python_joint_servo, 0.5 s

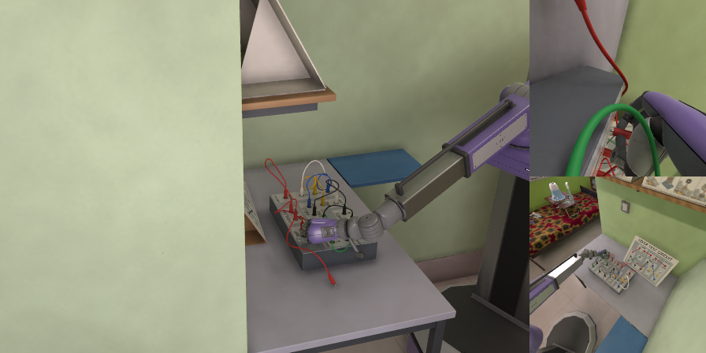R joints 3 70 241 -83 -53 31, 813 -232 881, -13 -90 -42, 98 -17 7, 0, tips 13 38 102, 19 58 103, 7 32 70, -8 28 65, -17 31 57. Torso joints 714. Base. Camera 1866 964 1928, -53 -71 -47, -80 60 0
arm.servo_j([0.059, 1.227, 0.241, -1.453, -0.922, 0.545])
arm.gripper.move(0.000)
arm.move_thumb(0.013, 0.038, 0.102)
arm.move_index(0.019, 0.058, 0.103)
arm.move_middle(0.007, 0.032, 0.070)
arm.move_ring(-0.008, 0.028, 0.065)
arm.move_little(-0.017, 0.031, 0.057)
torso.move(0.714)
base.move(0.000, 0.000, 0.000)

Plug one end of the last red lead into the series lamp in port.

arm.servo_j([0.060, 1.216, 0.242, -1.461, -0.922, 0.550])
arm.move_thumb(0.020, 0.055, 0.092)
arm.move_index(0.023, 0.041, 0.091)
arm.move_middle(0.007, 0.032, 0.071)
arm.move_ring(-0.008, 0.029, 0.063)
arm.move_little(-0.016, 0.031, 0.058)
